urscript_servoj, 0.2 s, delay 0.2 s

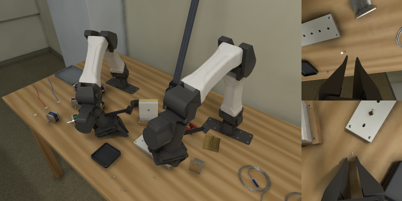R joints 26 32 96 57 63 79, 335 -38 20, -27 37 -89, 81 59 0, 18. L joints 13 16 91 64 85 -20, 394 224 96, 14 -12 -98, 55 83 -3, 18. Camera 776 402 676, -64 -45 -62, -57 82 -1
servoj([0.4562, 0.5571, 1.6775, 0.9972, 1.1080, 1.3728]) # right
rq_move(195) # right
servoj([0.2234, 0.2754, 1.5936, 1.1115, 1.4815, -0.3490]) # left
rq_move(193) # left

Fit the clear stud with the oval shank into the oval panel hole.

servoj([0.4562, 0.5656, 1.6825, 0.9865, 1.1080, 1.3741]) # right
rq_move(192) # left
